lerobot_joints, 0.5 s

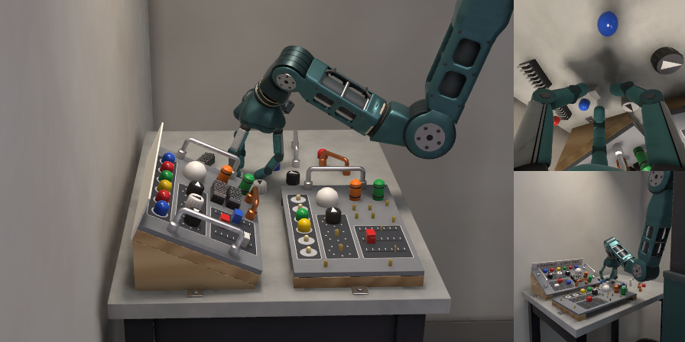R joints -14 9 110 -30 -84 -123, 506 58 891, 22 11 -97, -71 70 -8, 37, tips 0 -27 152, 23 13 152, -24 14 153. Torso joints 706. Base. Camera -84 1463 1546, 34 -85 -40, -93 -38 1
{"j1.pos": -14.0, "j2.pos": 9.4, "j3.pos": 110.2, "j4.pos": -30.4, "j5.pos": -83.8, "j6.pos": -123.5, "grip.pos": 25, "thumb_x.pos": 0.0, "thumb_y.pos": -27.1, "thumb_z.pos": 152.2, "index_x.pos": 23.0, "index_y.pos": 13.3, "index_z.pos": 152.2, "middle_x.pos": -23.5, "middle_y.pos": 13.6, "middle_z.pos": 152.7, "t1.pos": 706.4, "forward.pos": 0.0, "left.pos": 0.0, "turn_left.pos": 0.0}

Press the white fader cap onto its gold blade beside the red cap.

{"j1.pos": -13.4, "j2.pos": 13.0, "j3.pos": 108.5, "j4.pos": -25.1, "j5.pos": -84.5, "j6.pos": -139.9, "grip.pos": 26, "thumb_x.pos": 0.0, "thumb_y.pos": -27.2, "thumb_z.pos": 152.2, "index_x.pos": 23.1, "index_y.pos": 12.9, "index_z.pos": 151.9, "middle_x.pos": -23.6, "middle_y.pos": 13.7, "middle_z.pos": 152.7, "t1.pos": 706.4, "forward.pos": -0.2, "left.pos": 0.0, "turn_left.pos": 0.0}
